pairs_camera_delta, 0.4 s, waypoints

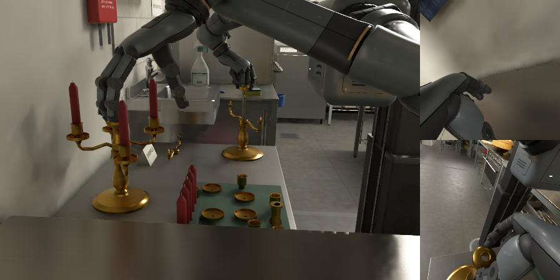R 120 -190 1355, 17 81 56, 77 24 -59, 20, tips 18 21 124, 26 70 125, 6 45 63, -14 43 57. L -94 -53 566, -1 95 30, 86 -15 49, 96, tips 17 13 122, 29 -106 123, 6 -107 125, -18 -107 121. Base. Camera 1280, 1 -95 -30

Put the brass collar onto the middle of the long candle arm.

R: position x=+1 y=+12 z=+8 rotation rx=+0.2 ry=-0.6 rz=+0.3 grip=-15 thumb thumb_x=+2 thumb_y=+15 thumb_z=-3 index index_x=-1 index_y=-13 index_z=-4 middle middle_x=+0 middle_y=+0 middle_z=+0 ring ring_x=+0 ring_y=-1 ring_z=+1 | L: position x=+0 y=+0 z=+0
